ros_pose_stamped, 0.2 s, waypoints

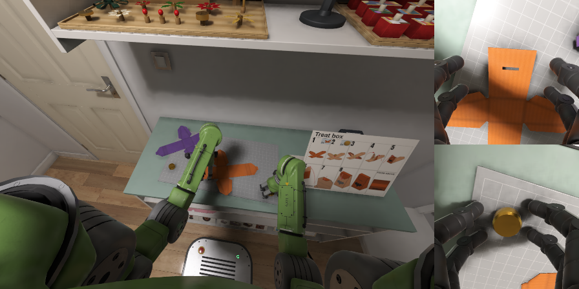R 405 -210 825, 0 0 -100, -26 96 0, 47, tips 18 -32 147, 18 31 147, -18 31 147, -18 -31 147. L 454 129 885, -5 16 -99, 95 31 0, 92, tips 18 54 147, 18 -54 146, -18 -54 147, -18 54 147. Base. Camera 105 10 1580, 58 9 -81, 15 -99 0
right_pose: {position: {x: 0.4053, y: -0.2103, z: 0.8248}, orientation: {x: -0.133, y: 0.991, z: 0.000, w: 0.002}}
right_gripper: {position: 0.0470}
right_thumb: {thumb_x: 0.0184, thumb_y: -0.0317, thumb_z: 0.1469}
right_index: {index_x: 0.0184, index_y: 0.0314, index_z: 0.1471}
right_middle: {middle_x: -0.0184, middle_y: 0.0314, middle_z: 0.1471}
right_ring: {ring_x: -0.0184, ring_y: -0.0314, ring_z: 0.1471}
left_pose: {position: {x: 0.4539, y: 0.1293, z: 0.8847}, orientation: {x: -0.587, y: -0.805, z: -0.051, w: 0.067}}
left_gripper: {position: 0.0916}
left_thumb: {thumb_x: 0.0184, thumb_y: 0.0539, thumb_z: 0.1467}
left_index: {index_x: 0.0184, index_y: -0.0537, index_z: 0.1465}
left_middle: {middle_x: -0.0184, middle_y: -0.0539, middle_z: 0.1468}
left_ring: {ring_x: -0.0184, ring_y: 0.0538, ring_z: 0.1466}
base: {forward: 0.0000, left: 0.0000, turn_left: 0.000}

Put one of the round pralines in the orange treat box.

right_pose: {position: {x: 0.4050, y: -0.2098, z: 0.8257}, orientation: {x: -0.133, y: 0.991, z: 0.000, w: 0.002}}
right_gripper: {position: 0.0291}
right_thumb: {thumb_x: 0.0184, thumb_y: -0.0219, thumb_z: 0.1469}
right_index: {index_x: 0.0184, index_y: 0.0219, index_z: 0.1471}
right_middle: {middle_x: -0.0184, middle_y: 0.0219, middle_z: 0.1471}
right_ring: {ring_x: -0.0184, ring_y: -0.0219, ring_z: 0.1471}
left_pose: {position: {x: 0.4538, y: 0.1288, z: 0.8841}, orientation: {x: -0.593, y: -0.801, z: -0.051, w: 0.068}}
left_gripper: {position: 0.0917}
left_thumb: {thumb_x: 0.0184, thumb_y: 0.0536, thumb_z: 0.1466}
left_index: {index_x: 0.0184, index_y: -0.0541, index_z: 0.1465}
left_middle: {middle_x: -0.0184, middle_y: -0.0543, middle_z: 0.1468}
left_ring: {ring_x: -0.0184, ring_y: 0.0542, ring_z: 0.1465}
base: {forward: 0.0001, left: -0.0006, turn_left: 0.000}
